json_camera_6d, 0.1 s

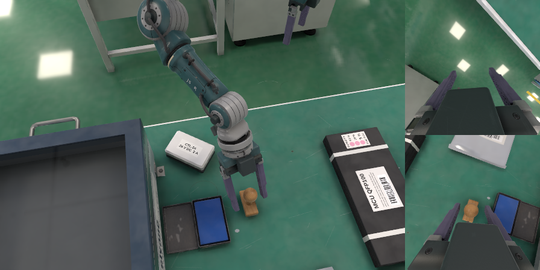R 105 143 730, 25 83 50, -91 38 -18, 60. L 258 -292 909, 5 51 86, -58 71 -39, 80. Camera 753, -5 -51 -86
{"right": {"position": [0.105, 0.143, 0.730], "rotation": [0.339, 0.412, -0.846, -0.908, 0.380, -0.179], "gripper": 0.060}, "left": {"position": [0.258, -0.292, 0.909], "rotation": [0.813, 0.479, -0.331, -0.580, 0.713, -0.395], "gripper": 0.080}}

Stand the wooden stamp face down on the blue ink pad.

{"right": {"position": [0.106, 0.143, 0.730], "rotation": [0.339, 0.412, -0.846, -0.908, 0.379, -0.179], "gripper": 0.020}, "left": {"position": [0.258, -0.292, 0.909], "rotation": [0.813, 0.479, -0.331, -0.580, 0.713, -0.395], "gripper": 0.080}}
